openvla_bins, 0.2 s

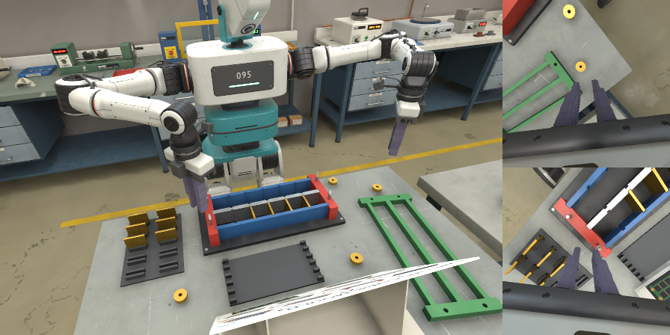R -142 100 750, 5 81 59, 78 33 -53, 23. L 444 -59 867, 4 81 59, 34 -57 75, 23. Base. Camera 1464, -4 -81 -59

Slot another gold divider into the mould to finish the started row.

94 144 131 129 172 161 46 128 128 128 128 128 128 46 128 128 128
